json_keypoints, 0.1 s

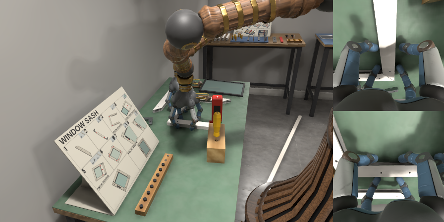R 702 65 17, 0 0 -100, 55 84 0, 84, tips 0 -53 178, 51 0 178, 0 50 178, -50 0 178. L 591 217 18, 0 0 -100, -83 56 0, 84, tips 0 52 178, 51 0 178, 1 -51 178, -50 1 178. Base. Camera 83 1179 653, 48 -75 -46, -85 -52 -6
{"right": {"points": [702.8, 64.9, 137.3, 673.8, 21.4, 17.5, 730.6, 108.1, 17.1], "thumb": [0.0, -52.8, 178.4], "index": [50.8, -0.2, 178.0], "middle": [-0.4, 50.4, 177.7], "ring": [-50.3, 0.4, 177.7]}, "left": {"points": [591.3, 217.6, 137.6, 548.1, 246.3, 17.6, 634.6, 188.4, 17.7], "thumb": [0.0, 52.5, 178.4], "index": [51.4, -0.1, 178.2], "middle": [0.6, -51.2, 178.2], "ring": [-49.6, 1.0, 178.1]}, "base": [0.0, 0.0, 0.000]}

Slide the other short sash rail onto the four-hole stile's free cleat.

{"right": {"points": [703.1, 65.0, 135.3, 669.8, 15.2, 15.6, 734.9, 114.6, 15.1], "thumb": [0.0, -58.2, 178.8], "index": [58.7, 1.2, 178.5], "middle": [1.3, 59.5, 179.4], "ring": [-59.1, -1.9, 179.4]}, "left": {"points": [591.6, 218.2, 136.5, 545.6, 248.8, 16.5, 637.6, 187.2, 16.6], "thumb": [0.0, 54.1, 178.9], "index": [55.1, 0.8, 178.7], "middle": [-0.8, -54.7, 178.7], "ring": [-51.8, 0.8, 178.2]}}
